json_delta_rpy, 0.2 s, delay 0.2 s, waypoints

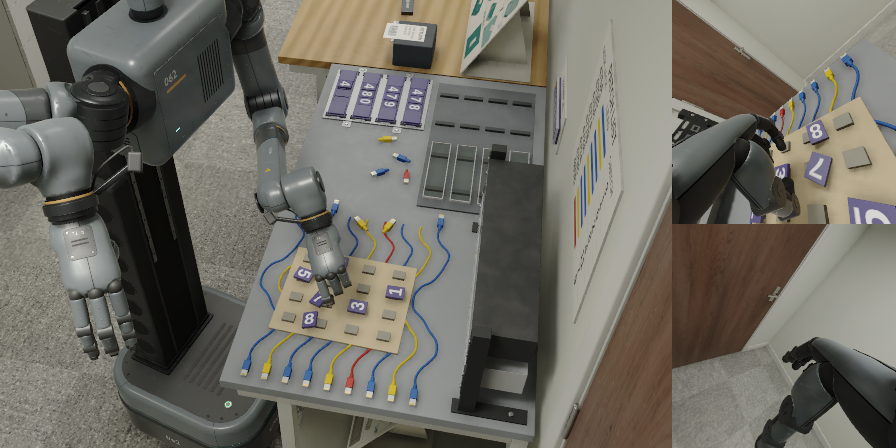R 359 -518 482, 0 0 -100, 71 -71 0, 96, tips 17 -13 122, 29 106 123, 6 107 125, -18 107 121. L 445 -65 54, 26 9 -96, -60 79 -9, 23, tips 17 -19 108, 26 -73 110, 6 -44 75, -13 -40 67. Base. Camera 902 -932 1296, -31 61 -73, 89 45 -1

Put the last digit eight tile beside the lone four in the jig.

{"right": {"position": {"x": 0.2, "y": 0.0, "z": -0.9}, "rotation": {"roll": -0.2, "pitch": 0.0, "yaw": 0.5}}, "left": {"position": {"x": -20.7, "y": -58.4, "z": -17.8}, "rotation": {"roll": 0.0, "pitch": -1.1, "yaw": -5.0}, "thumb": {"thumb_x": 0.1, "thumb_y": -0.5, "thumb_z": 0.0}, "index": {"index_x": -0.3, "index_y": -0.1, "index_z": -0.1}, "middle": {"middle_x": 0.0, "middle_y": 0.0, "middle_z": 0.1}, "ring": {"ring_x": -0.1, "ring_y": 0.2, "ring_z": -0.4}}, "base": {"forward": -0.1, "left": 0.3, "turn_left": 0.0}}
